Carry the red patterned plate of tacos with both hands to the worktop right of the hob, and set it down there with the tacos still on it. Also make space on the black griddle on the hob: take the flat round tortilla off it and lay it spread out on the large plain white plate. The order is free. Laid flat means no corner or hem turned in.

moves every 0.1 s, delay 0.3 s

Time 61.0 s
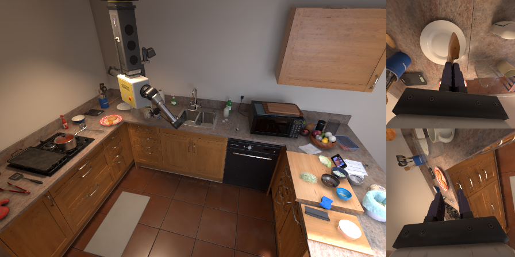C532 R373772752431554549543584468029e457749666 L268744901500600499587500450003e257667826

L472513490501487500500
L472519490501487500500
L473523490500488501500
L476529490500489501500
L478533491500490500500
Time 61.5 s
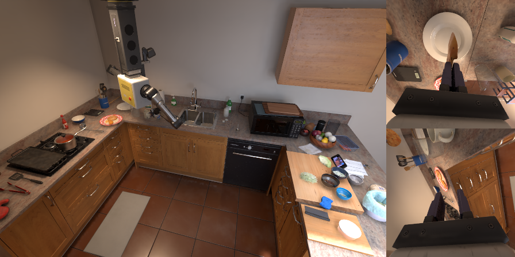C532 R373772752431554549543584468029e457749666 L257748897500600500594500467003e256663825

L480534492500491500500
L482532493500491500500
L485527494500493500500
L488521495500495501500
L492514497500496501500
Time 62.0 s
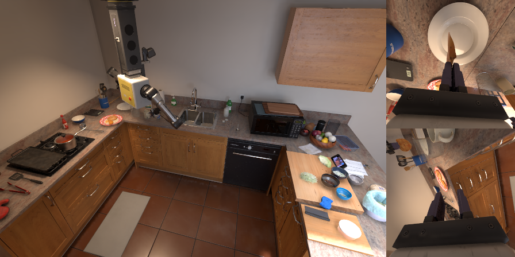C532 R373772752431554549543584468029e457749666 L244764891500600500599500486003e256672825

L495509498500497500500
hold
L499501500
hold
hold
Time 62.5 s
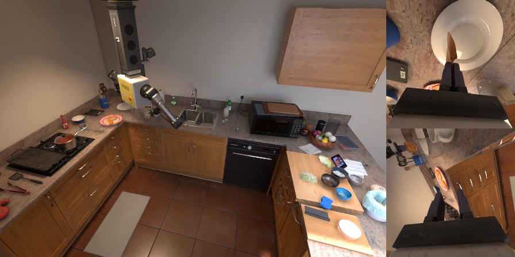C532 R373772752431554549543584468029e457749666 L238775889500600500600500496003e257681825

hold
hold
hold
hold
hold
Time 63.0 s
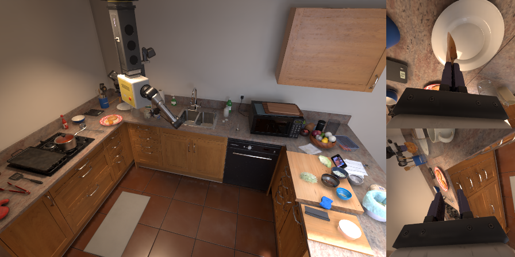C532 R373772752431554549543584468029e457749666 L238775889500600500600500496003e257681825

hold
hold
hold
L499508501
L498517501
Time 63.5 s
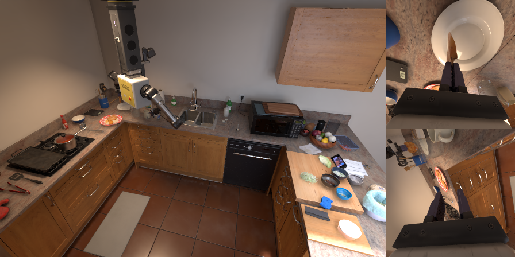C532 R373772752431554549543584468029e457749666 L238775889500600500600500496003e257681825

L497527502
L496533503501499500500
L502533502
L507527500
L512521501
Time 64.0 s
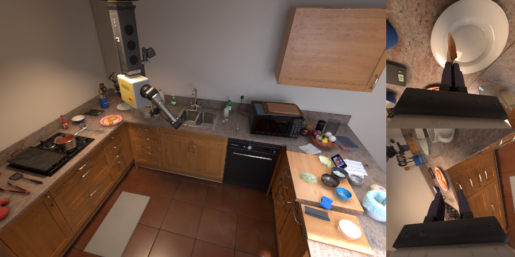C532 R373772752431554549543584468029e457749666 L237782890500600499600500496003e259690826

L515517500
L517516499
L518515499
L518515499
L517515499
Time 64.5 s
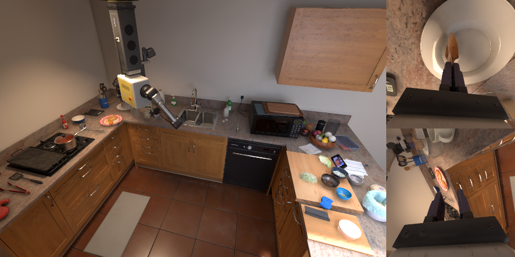C532 R373772752431554549543584468029e457749666 L242796890500600500600500497003e265704826

L517516499
L518516500
L518515500
L517515499
L517516499
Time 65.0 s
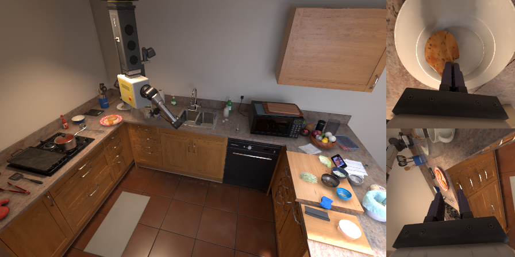C532 R373772752431554549543584468029e457749666 L251804889500600500600500497003e268709826

L517515499
L514512499
L509508500500500500523
L505504500
hold
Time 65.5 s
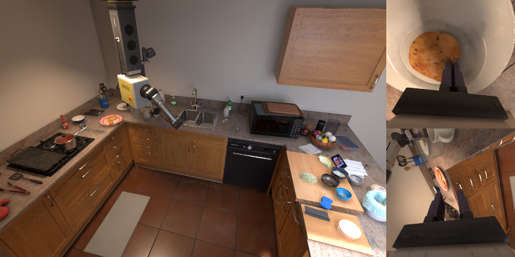C532 R373772752431554549543584468029e457749666 L261813889500600500600500497003e274716827

hold
hold
hold
hold
hold
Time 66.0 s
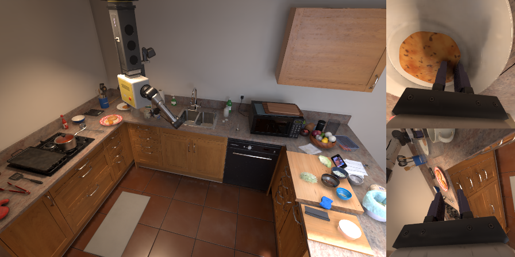C532 R373772752431554549543584468029e457749666 L263815889500600500600500497023e276718827

L499496500
L499491500500500501488
L500491500
L503495499499500500474
L505498499
L505499500
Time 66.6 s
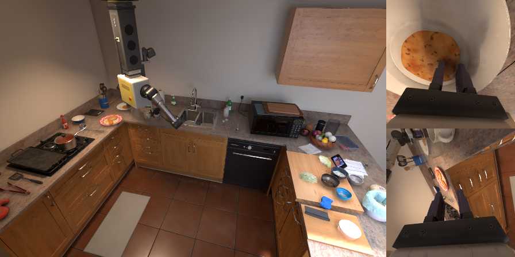C532 R373772752431554549543584468029e457749666 L263813889500600500600500497026e274715827

hold
L501501500
L500503500
L500505500
L500508500
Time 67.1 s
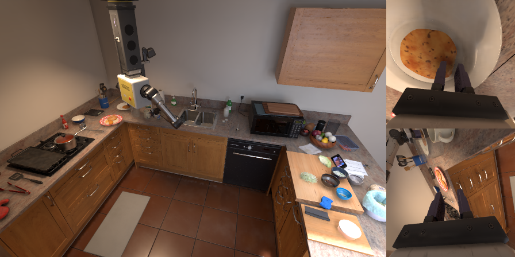C532 R373772752431554549543584468029e457749666 L265812889500600500600500497016e273713827

L500510500
L501509500
L501507500
L500504500
hold
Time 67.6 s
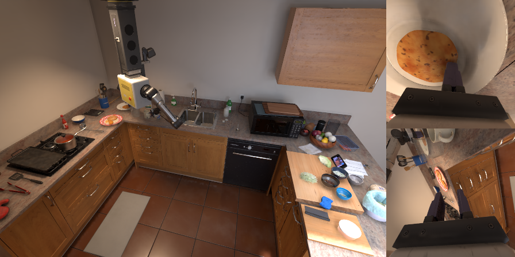C532 R373772752431554549543584468029e457749666 L265815889500600499600500497000e276717827

hold
L500499498500501500510
L500492498500501500511
L498481498
L496472496500500500523
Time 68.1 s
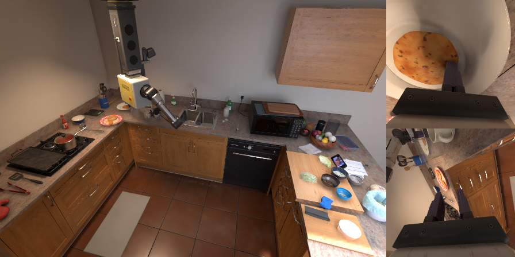C532 R373772752431554549543584469029e457749666 L265816890500600500600500497000e278719827

L491467491500500500500
L488465487500500500521
L485463485
L483463484500500499521
L483465484
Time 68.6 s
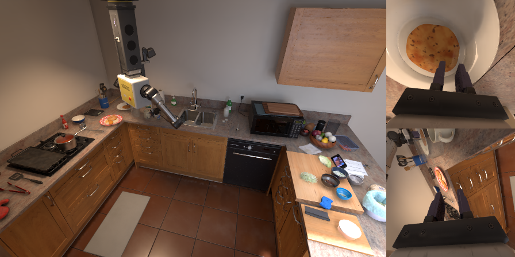C532 R373772752431554549543584469029e457749666 L263805887499600500600501496025e266704827

L484468484499500500511
L488477488
L493485493
L497493496
hold
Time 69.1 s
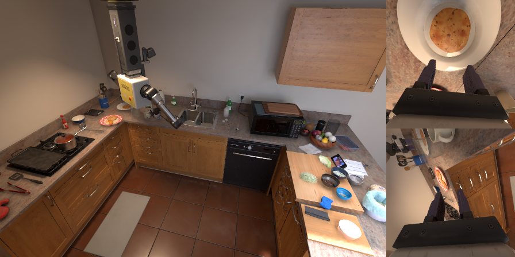C532 R373772752431554549543584469029e457749666 L255786878499600501600501496060e256678825

hold
hold
hold
hold
hold
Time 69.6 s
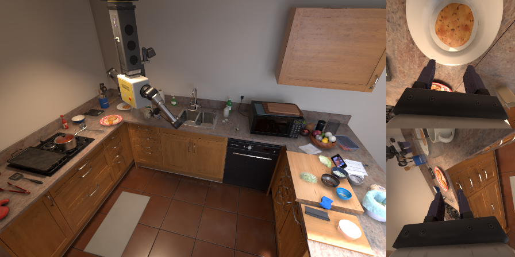C532 R373772752431554549543584468029e457749666 L253782876499600500600501496060e256673825

hold
hold
hold
hold
hold
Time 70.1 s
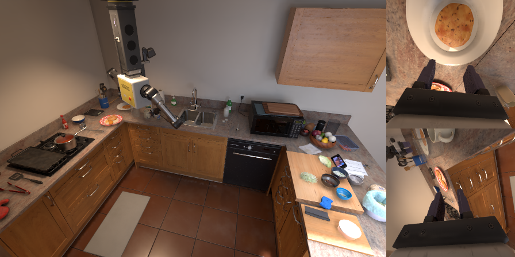C532 R373772752431554549543584468029e457749666 L253782876499600500600501496060e256673825

done
